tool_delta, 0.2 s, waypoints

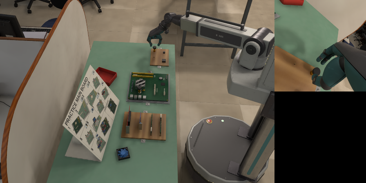R 121 1147 1612, 9 100 -2, -98 9 19, 36, tips 15 22 122, 24 73 123, 7 74 122, -9 32 78, -18 32 70. Base. Camera 1228, 0 71 71, 100 0 0

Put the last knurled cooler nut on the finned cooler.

R488500508500500489501t500500500m500500500r500500499l500500501 B500500500
